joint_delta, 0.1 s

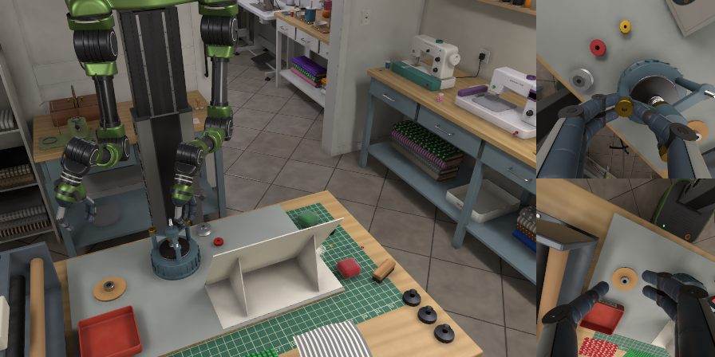R joints 21 3 121 -25 -92 -147, 451 -410 1085, -1 0 -100, -47 88 1, 45, tips 0 -32 145, 12 30 146, -12 30 146. L joints -36 8 100 7 -68 171, 480 -82 1002, 0 0 -100, 71 -71 0, 15, tips 0 17 144, 12 -15 146, -12 -15 146. Torso joints 780. Base. Camera 1696 -336 1971, -76 35 -55, 42 91 0

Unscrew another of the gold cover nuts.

R500500500500500500501t500500500i500500500m500500500 L503501499514498476486t500499499i500501499m500501499 B500500500
